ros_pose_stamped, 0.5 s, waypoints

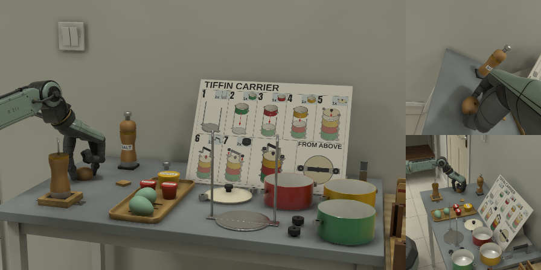R 648 -179 21, 0 0 -100, 87 -50 0, 25, tips 20 24 148, 20 85 150, 8 53 88, -13 48 78. Camera -801 -901 489, 94 25 -22, 26 -97 1
pose: {position: {x: 0.6480, y: -0.1792, z: 0.0211}, orientation: {x: 0.866, y: 0.501, z: 0.001, w: 0.001}}
gripper: {position: 0.0254}
thumb: {thumb_x: 0.0195, thumb_y: 0.0243, thumb_z: 0.1485}
index: {index_x: 0.0199, index_y: 0.0851, index_z: 0.1501}
middle: {middle_x: 0.0084, middle_y: 0.0526, middle_z: 0.0878}
ring: {ring_x: -0.0133, ring_y: 0.0483, ring_z: 0.0783}

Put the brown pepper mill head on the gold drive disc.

pose: {position: {x: 0.6414, y: -0.1794, z: 0.0530}, orientation: {x: 0.866, y: 0.501, z: 0.001, w: 0.001}}
gripper: {position: 0.0095}
thumb: {thumb_x: 0.0215, thumb_y: 0.0448, thumb_z: 0.1444}
index: {index_x: 0.0230, index_y: 0.0656, index_z: 0.1449}
middle: {middle_x: 0.0085, middle_y: 0.0524, middle_z: 0.0800}
ring: {ring_x: -0.0132, ring_y: 0.0483, ring_z: 0.0716}
